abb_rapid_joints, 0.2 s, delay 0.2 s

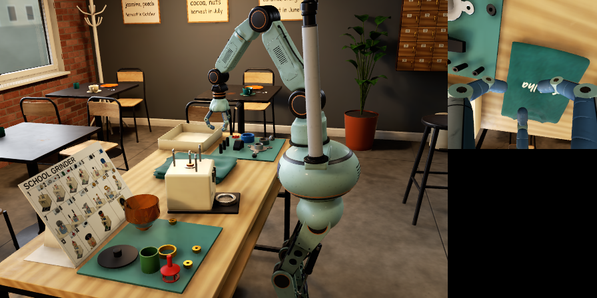R joints 18 21 116 3 39 -93, 408 -127 186, 0 1 -100, 29 96 1, 52, tips 0 -34 135, 30 17 135, -29 17 135. Torso joints 313. Base. Camera -206 1659 738, 30 -90 -33, -95 -31 -3
MoveAbsJ [17.5,20.5,116.5,3.1,38.6,-93.3], vmax, fine, tool0;
g_MoveTo 51.9;
Set_thumb [0.0,-33.8,134.7];
Set_index [29.6,17.1,135.3];
Set_middle [-29.2,17.2,134.7];
Set_torso [313.3];
Set_base [0.0,0.0,0.0];

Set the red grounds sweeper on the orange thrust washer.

MoveAbsJ [28.3,28.7,108.3,3.4,39.0,-88.3], vmax, fine, tool0;
g_MoveTo 52.2;
Set_thumb [0.0,-34.0,134.7];
Set_index [29.9,17.2,135.4];
Set_middle [-29.9,17.8,135.5];
